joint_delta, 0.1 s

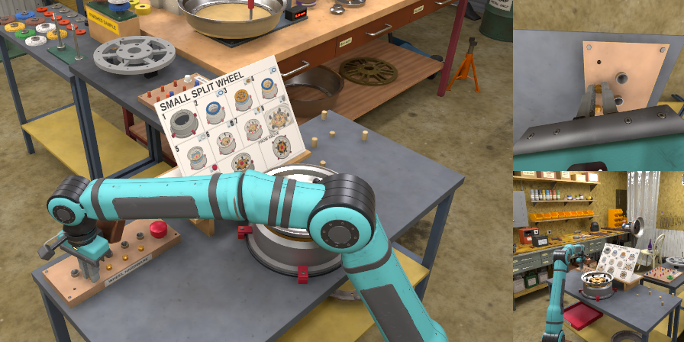R joints -52 23 78 0 79 110, 574 649 13, 0 0 -100, 85 52 0, 13. Base. Camera -378 736 986, 70 -38 -60, -46 -89 2

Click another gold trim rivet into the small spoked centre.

R500500492500509500496 B500500500
